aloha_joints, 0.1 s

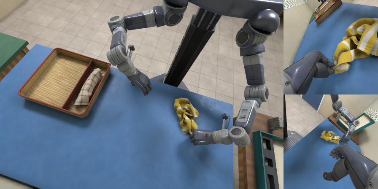R joints 63 74 -73 88 106 -90 -65, 446 -242 167, 1 0 -100, 0 100 0, 62, tips 15 8 125, 21 85 125, 4 85 125, -13 86 122, -28 88 109. L joints 34 58 -66 59 84 -74 -66, 566 144 26, 0 0 -100, -18 98 0, 0, tips 14 -39 126, 21 -51 126, 4 -49 126, -13 -47 122, -27 -49 109. Torso joints 541. Base. Camera 815 -169 817, -45 -7 -89, -32 94 9
[0.596, 1.011, -1.156, 1.033, 1.474, -1.298, -1.158, 0.00, 0.014, -0.039, 0.126, 0.021, -0.051, 0.126, 0.004, -0.049, 0.126, -0.013, -0.047, 0.122, -0.027, -0.049, 0.109, 1.098, 1.283, -1.281, 1.539, 1.858, -1.572, -1.132, 0.64, 0.015, 0.008, 0.125, 0.021, 0.085, 0.125, 0.004, 0.085, 0.125, -0.013, 0.086, 0.122, -0.028, 0.088, 0.109, 0.541, 0.000, 0.000, 0.000]

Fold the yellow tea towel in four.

[0.598, 1.013, -1.154, 1.038, 1.474, -1.301, -1.154, 0.00, 0.016, -0.058, 0.119, 0.020, -0.039, 0.122, 0.005, -0.045, 0.124, -0.013, -0.048, 0.122, -0.027, -0.050, 0.109, 1.098, 1.283, -1.281, 1.539, 1.858, -1.572, -1.132, 0.65, 0.015, 0.008, 0.125, 0.021, 0.086, 0.125, 0.004, 0.086, 0.125, -0.013, 0.087, 0.121, -0.028, 0.088, 0.109, 0.541, 0.000, 0.000, 0.000]
